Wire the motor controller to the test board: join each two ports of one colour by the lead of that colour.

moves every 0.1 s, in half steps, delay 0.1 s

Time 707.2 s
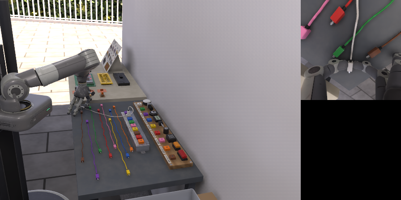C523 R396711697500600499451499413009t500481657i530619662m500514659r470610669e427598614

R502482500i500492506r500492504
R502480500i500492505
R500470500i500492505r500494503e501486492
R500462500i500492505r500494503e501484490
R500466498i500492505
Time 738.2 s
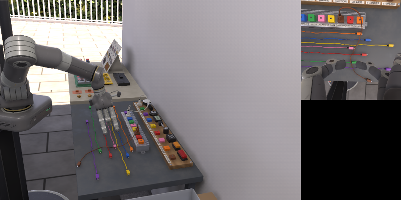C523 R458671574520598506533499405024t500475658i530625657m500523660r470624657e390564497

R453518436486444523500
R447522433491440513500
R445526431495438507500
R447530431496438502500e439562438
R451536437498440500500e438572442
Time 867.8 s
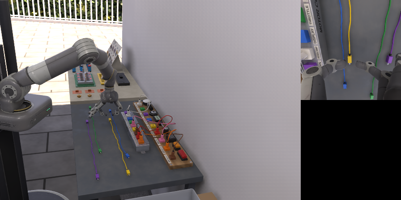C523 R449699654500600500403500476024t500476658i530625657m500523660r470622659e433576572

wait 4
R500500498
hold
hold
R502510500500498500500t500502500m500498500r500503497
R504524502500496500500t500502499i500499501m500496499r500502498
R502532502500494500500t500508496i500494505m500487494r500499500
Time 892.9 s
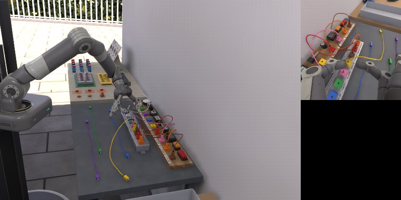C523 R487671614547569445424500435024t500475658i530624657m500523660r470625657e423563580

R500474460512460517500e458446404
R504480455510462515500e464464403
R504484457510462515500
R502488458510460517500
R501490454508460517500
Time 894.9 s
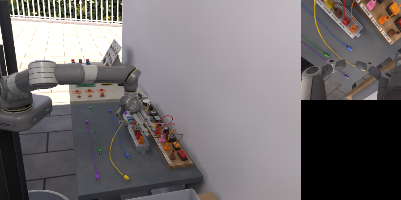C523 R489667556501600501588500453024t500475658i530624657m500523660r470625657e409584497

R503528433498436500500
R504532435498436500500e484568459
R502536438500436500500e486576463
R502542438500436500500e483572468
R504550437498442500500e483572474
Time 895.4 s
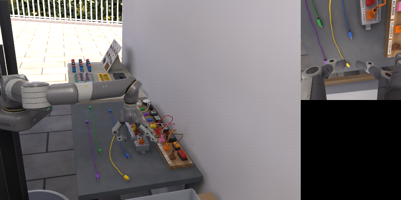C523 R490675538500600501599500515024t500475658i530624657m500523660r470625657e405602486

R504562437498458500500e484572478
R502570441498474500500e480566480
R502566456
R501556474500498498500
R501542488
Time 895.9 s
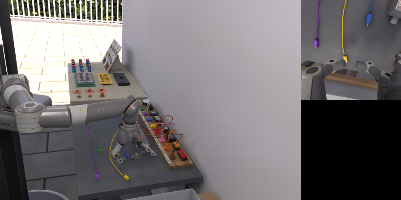C523 R490692521500600500587500548024t500475658i530624657m500523660r470625657e401620480

R500530496
R500514498
R500504500
hold
hold
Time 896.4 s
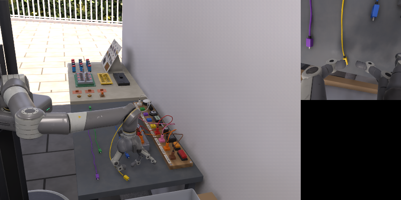C523 R491700520500600500587499549024t500475658i530624657m500523660r470625657e400625480

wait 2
R495504494500494500500e494512497
R491510489500488500500e491516495
R488518483500482502500e489524495
R488522483498476502500
R493528487500476500500
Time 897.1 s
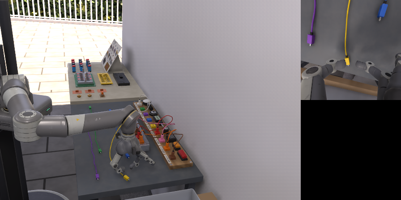C523 R489702517500600500583500556024t500475658i530624657m500523660r470625657e398628479

R493532491500480500500
R495528494500488500500
R498524498
R500520500
R500516500
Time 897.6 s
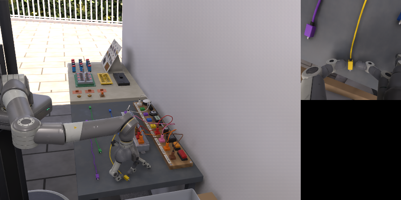C523 R487709515500600500574500568024t500475658i530624657m500523660r470625657e396635478

R500508500
hold
hold
Rt500504500m500496500
hold
Rm500496500
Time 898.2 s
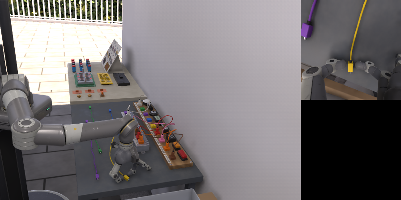C523 R487711515500600500574500568021t500477657i530624657m500521660r470625657e396636478

Rt500503501m500496501
Rt500503501m500496501
Rm500496501
R500504502t500504500m500495500
Rt500499500m500499500
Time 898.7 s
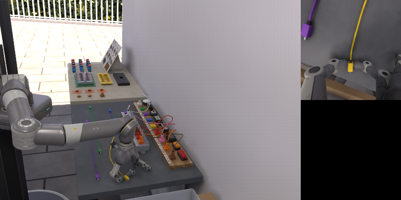C523 R487711515500600500574500568012t500480658i530624657m500516660r470625657e396636478

Rt500501499i500498502m500497498r500498502
Rt500502498i500494505m500495497r500494505
Rt500504498i500493506m500494497r500493506
Ri500492506r500493506
Ri500492506m500493498r500492506
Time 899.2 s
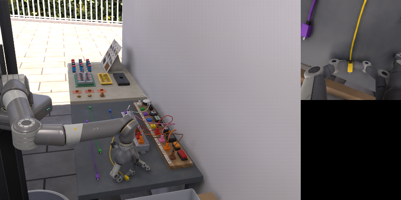C523 R488711515500600500574500568010t500481657i530620661m500514659r470621660e396636479

R498502498t500504499i500492506
Ri500492506m500493497r500492506
Rt500505498i500492506r500492506
R500500498
R498494498i500492505m500493496r500492506
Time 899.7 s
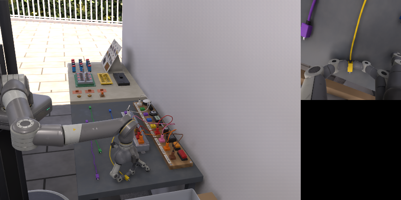C523 R488711515501600501574498568009t500481657i530616664m500514660r470616664e395636478

R498488500i500492505r500492505e506490501
R500484500i500492505r500492505e510488503
R500476500i500492505r500494504e506486501
R500466500i500492505r500493504
R500464502i500492505
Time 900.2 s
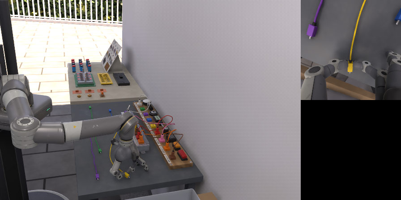C523 R487706515500600500574500568009t500481657i530605671m500514660r470606671e396634478

R500470502i500493503r500497502
R500480502r500497502
hold
Ri500498501m500492496r500499500
R500500500
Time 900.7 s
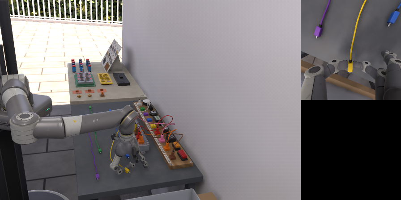C523 R487700515500600500574500568009t500481657i530596675m500514660r470600675e396629478

hold
Rr500498501
hold
R502500498
hold
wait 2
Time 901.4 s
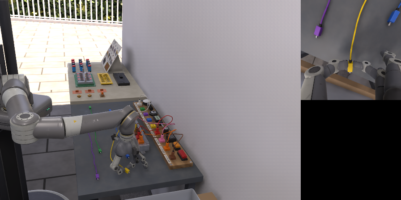C523 R488700515500600500574500568009t500481657i530595676m500514660r470598675e396629478

R500480502
R500458504500502500500
R501436510498506500500e506456501
R502420520500514500500
R505406528502526502500
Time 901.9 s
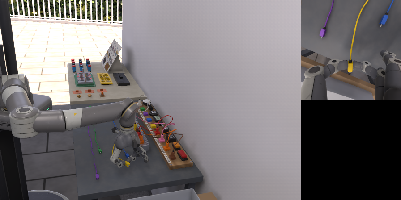C523 R488690517500600500576500565009t500481657i530595676m500514660r470598675e397623478

R507396533504536504500e518412520
R512390541511548507500
R513390545517558508500
R513392549521562506500
R515394553522562504500e496430524
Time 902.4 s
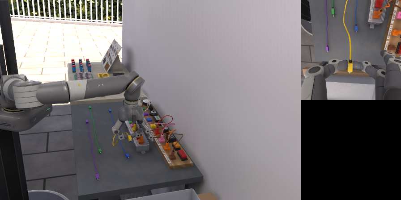C523 R490660528498600510597500526009t500481657i530595676m500514660r470598675e400598484

R519394552524560502500e494440523
R522396556524560500500e486442520
R522400562524562496500e481446516
R527406566521562494500e485470508
R533412569521560490500e487472509
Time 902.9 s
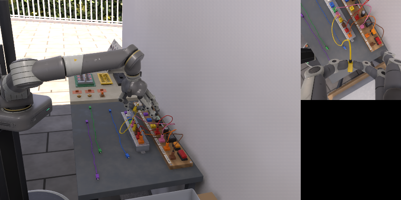C523 R497631545511595529594500466009t500481657i530595676m500514660r470598675e398579490

R540420574521560488500e491470513
R544428580519562486500e496468519
R551440585516562482500e497454534
R560458593514562480500
R562476596512560479500
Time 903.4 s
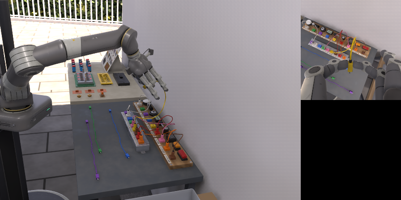C523 R510611567541586530559500419009t500481657i530595676m500514660r470598675e397569497

R558502593510556477500
R551524585506554477500
R537536573504548480500
R524544560502540482500
R515550547500538484500
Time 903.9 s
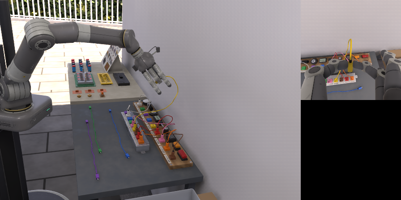C523 R524614590565575508511500401009t500481657i530595676m500514660r470598675e400550523

R512552543498536484500e527484592
R511558545496534484500e538502583
R507564546494534484500e552520575
R505570546494534484500e560534576
R503586552494530482500e565548584
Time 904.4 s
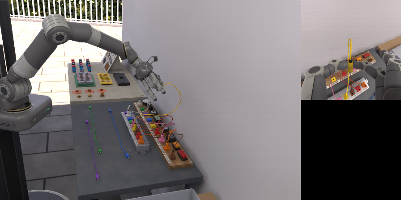C523 R527630602574566483477500403009t500481657i530595676m500514660r470598675e409548547

R500604560492522483500e567562588
R498614562493512487500e564568578
R496614561495504492500e557572567
R494614557498500496500e550574557
R493616555e544576556
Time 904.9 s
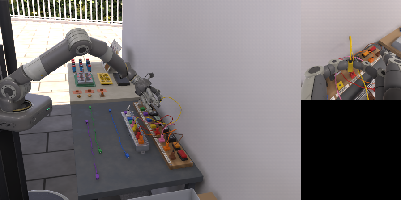C523 R527659618577556470464500407009t500481657i530595676m500514660r470598675e426565568

R495612549e537576551
R496602539e530574543
R499584526e521560532
R499566512e516546520
R501546506
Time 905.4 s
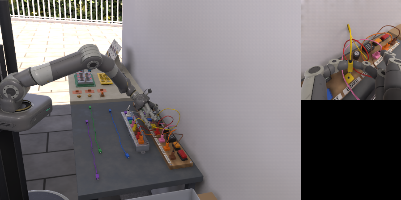C523 R526686629577556470464500407009t500481657i530595676m500514660r470598675e436585581

R502532500
R500516500
hold
R500500500
hold
hold
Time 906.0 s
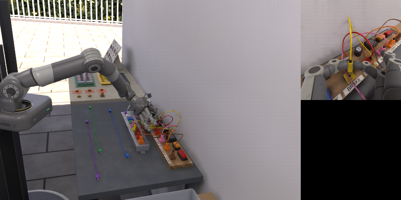C523 R527692630577556470464500407009t500481657i530595676m500514660r470598675e438590583

hold
R496508498
R494516497
R492518505
R493514513
R492508521
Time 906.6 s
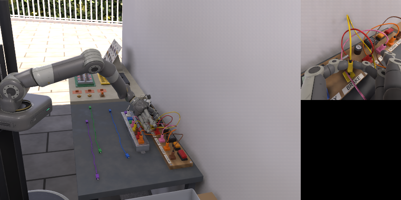C523 R525695630577556470464500407009t500481657i530595676m500514660r470599675e438591584

R492502525
R491500527
R490500525502500498500
R492500523
R494500519
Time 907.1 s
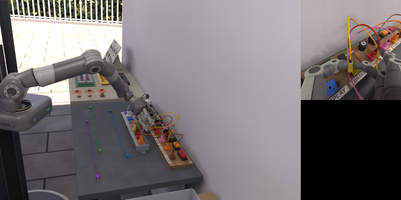C523 R523695636577556470464500407009t500481657i530595676m500514660r470599675e437593589

hold
hold
R505494489
R510486477e504490478
R513482469
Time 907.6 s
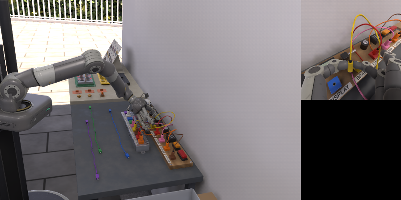C523 R523695638578556471464500407009t500481657i530595676m500514660r470599675e437593590

R513484469
R512490475
R508494483
R505498489
R503500492
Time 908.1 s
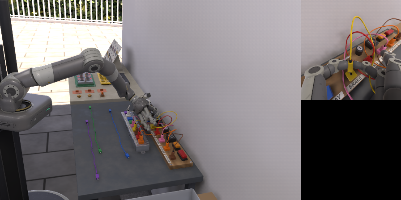C523 R526692631578556471464501407009t500481657i530595676m500514660r470598675e437590584

hold
hold
hold
hold
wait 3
R496510502t500504499m500493497r500499500
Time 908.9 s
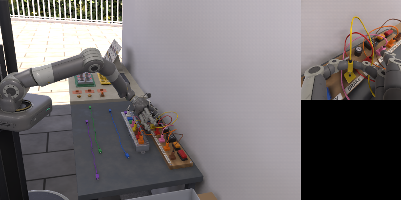C523 R526692630578556470464500407009t500481657i530595676m500514660r470598675e437590583

R494518505500500502500m500494497
R496520502t500503499i500501500
R498516500i500502499m500495498r500499500
R496512500i500503498r500501499
R496508500i500504498r500503499
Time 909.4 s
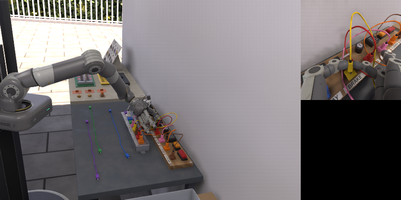C523 R525696631577556470464500407009t500481658i530596676m500514660r470597675e438592584

R496504502500498504500i500505498r500504498
R492502503503494508500i500505498r500504498
R488502503505490512500i500503498r500503498
R486502505506488516500i500502498r500503498
R488500505506486518500i500502499m500495498r500503498e502486460
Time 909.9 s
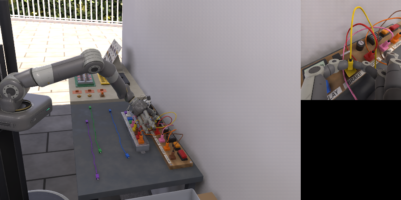C523 R523697631575562476469500405009t500481658i530602673m500514660r470601673e438590581

R488502503506486518500i500502499e504490455
R488502499506486518500i500502499
R488504499504486518500
R492504499504490516500
R496502498503494512500
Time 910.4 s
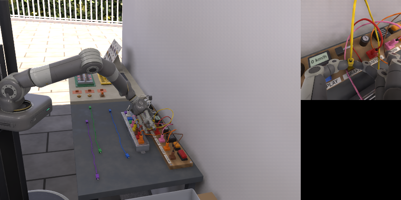C523 R520698633566574488482500402009t500481658i530604671m500514661r470602673e439587571

R500502496501496506500
R502502498
R502502498
hold
hold
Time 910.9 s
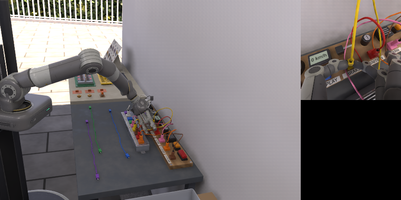C523 R520698632563577490484500401009t500481657i530604671m500514660r470602672e439587569

hold
hold
Ri500501500r500503499
hold
hold
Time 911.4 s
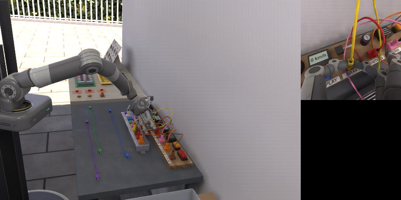C523 R520698632563577490484500401009t500481657i530605671m500514660r470603672e439587568

hold
hold
Rt500505498i500501499m500492496r500502498
Rt500511494i500502498m500482489r500503498
R502502500t500519489i500500499m500471480r500502499
R504502500t500522486i500496502m500466474r500497501
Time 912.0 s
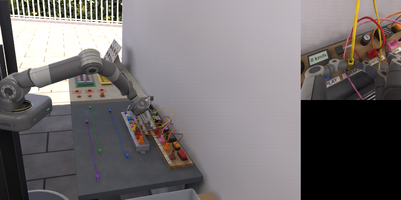C523 R521698632563577490484500401008t500482657i530606670m500513660r470605671e439587569

R502504498i500493504r500494503
R502506498i500493504r500494503
R498508500i500493504r500494503
R498510500i500495503
R498516500
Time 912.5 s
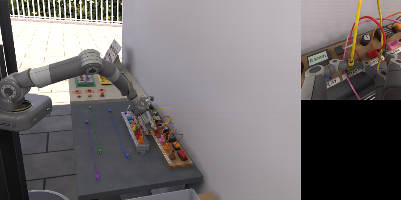C523 R521699632564577490484500401007t500483657i530598675m500514659r470598675e439588569

R498522502
R498526502
R500530502i500499500r500498501
R500528502
hold
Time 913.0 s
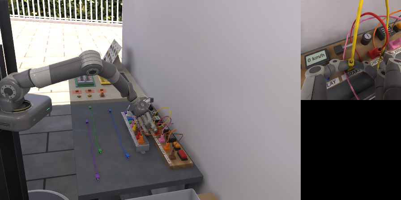C523 R521701632564576490484500401007t500483656i530596676m500514659r470596676e439589569

hold
hold
hold
R498514502
R498506502
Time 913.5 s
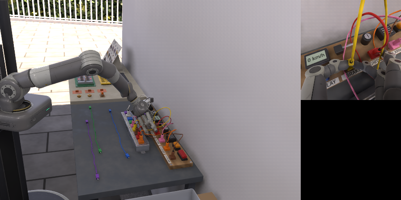C523 R521701632564576490484500401007t500483656i530595676m500514659r470595676e439589570

R498502504
R498498504
R498496504
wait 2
Rt500519488i500502499m500469477r500503499
Rt500509494i500514493m500483489r500514492
Rt500496500i500523486m500501498r500524486
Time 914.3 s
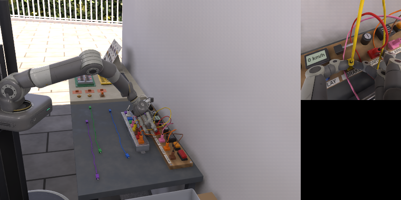C523 R521701632563577490484500401007t500483657i530595676m500514660r470595676e439589569

Rt500492502i500522486m500509501r500522486
Rt500491502i500516489m500510501r500519486
Rt500493501i500510492m500509501r500514488
R496500498t500497500m500503500r500513489
Rr500513488
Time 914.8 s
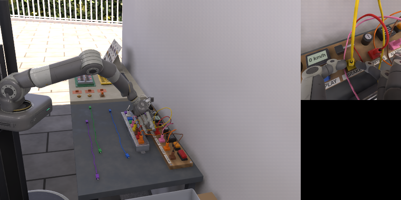C523 R521700633563577490485500401024t500476658i530623659m500523660r470616664e439588569

Ri500503497m500498500r500514487
Rr500512488
R492492499r500515485
R488478499r500515484
R485462514r500512487e492480503
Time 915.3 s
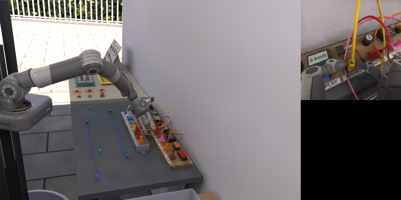C523 R521700633563577491486500401025t500475658i530622659m500523660r470623658e439588569

R485452534r500511488e490480517
R485438554r500508491e487478531
R483422570500502504500r500505494e483474536
R476410561501508512500r500499501e481468532
R462402546504516524500r500493507e480468522
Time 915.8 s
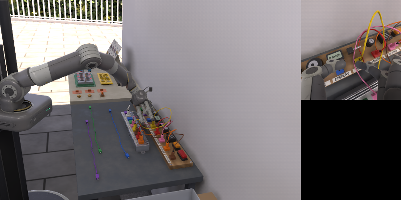C523 R517685644562578491485500401025t500475658i530622659m500523660r470634648e436582574

R448410541507526533500r500494506
R430426545512536539500
R415448551514542539500
R407468554516544537500
R403488556520546534500
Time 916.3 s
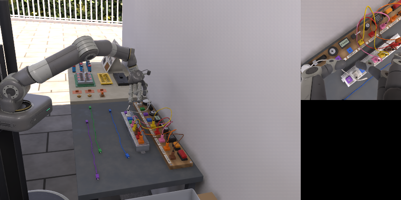C523 R500663657534593486458501409025t500475658i530622659m500523660r470623659e430575583

R403506556521546532500e502508518
R403520556521544528500e512520501
R405530554521544524500e517526492
R407540554516546515500e512520499
R411554551507546507500e500510520
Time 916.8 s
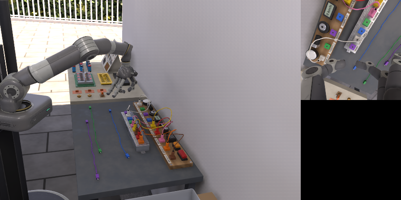C523 R472665673503600498424501435025t500475658i530622659m500523660r470623659e431577586

R416564549502544504500e492506537
R426572544500540500500e490510543
R441576534500528500500e494518541
R454576525502516502500
R470568517
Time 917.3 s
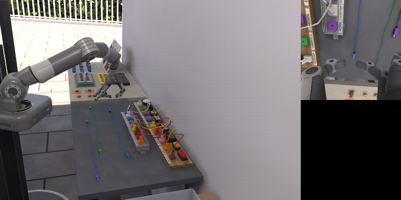C523 R450683686500600500405500469025t500475658i530622659m500523660r470623659e429580596

R481554510500502500500
R490542505
R494532503
R498522500
hold
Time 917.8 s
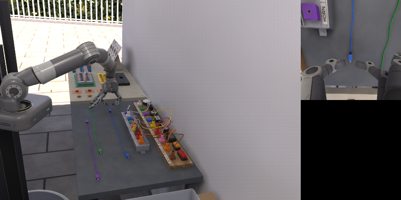C523 R445698689500600500404499472025t500475658i530622659m500523660r470623659e430586601

hold
hold
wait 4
R502498498
hold
R500500498
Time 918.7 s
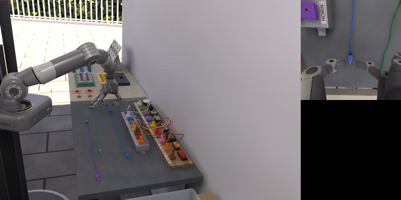C523 R445699689500600500404500472025t500475658i530622659m500523660r470623659e430587601

hold
hold
R502512498
R502528496
R500540498
R500542498502498498500
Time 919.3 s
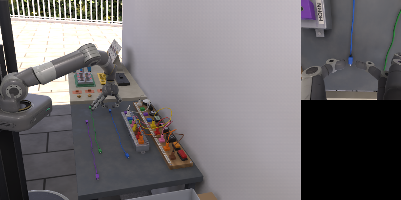C523 R445703688500600500404499472025t500475658i530622659m500523660r470623659e430588602

R500534500
R498524500
R498518500
R500514500
R500506500500500500500i500504497
